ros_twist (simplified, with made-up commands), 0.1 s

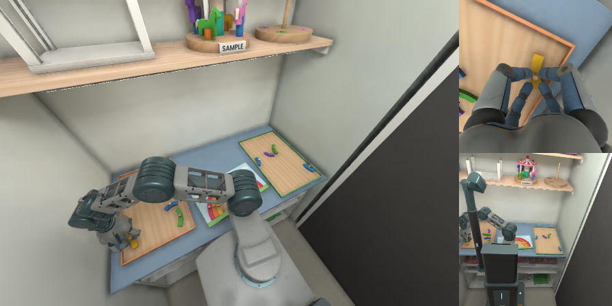R 378 439 49, 0 -1 -100, 35 94 -1, 24, tips 0 -21 158, 22 0 157, 0 22 157, -21 0 157. Base. Camera 12 128 789, 62 -30 -73, -44 -90 0

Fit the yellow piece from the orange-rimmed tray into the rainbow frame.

twist: {linear: {x: 0.001, y: 0.002, z: -0.042}, angular: {x: 0.00, y: 0.00, z: 0.00}}
gripper: {position: 0.018}
thumb: {thumb_x: 0.000, thumb_y: 0.060, thumb_z: 0.000}
index: {index_x: -0.047, index_y: 0.000, index_z: 0.009}
middle: {middle_x: 0.000, middle_y: -0.045, middle_z: 0.009}
ring: {ring_x: 0.041, ring_y: 0.000, ring_z: 0.010}
cmd_vel: {linear: {x: 0.000, y: 0.000}, angular: {z: 0.00}}
